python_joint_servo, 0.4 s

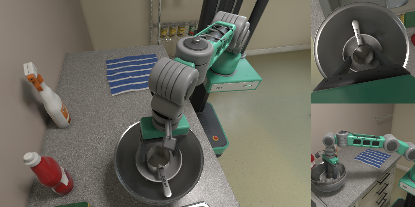R joints 40 57 -5 37 1 84 -47, 583 -436 108, 9 -8 -99, 10 -99 9, 85. Torso joints 497. Camera 787 -479 571, -65 9 -75, 11 99 2
arm.servo_j([0.692, 1.002, -0.090, 0.647, 0.017, 1.458, -0.815])
arm.gripper.move(0.085)
torso.move(0.497)

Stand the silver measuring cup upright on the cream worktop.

arm.servo_j([0.689, 1.027, -0.084, 0.636, 0.040, 1.448, -0.833])
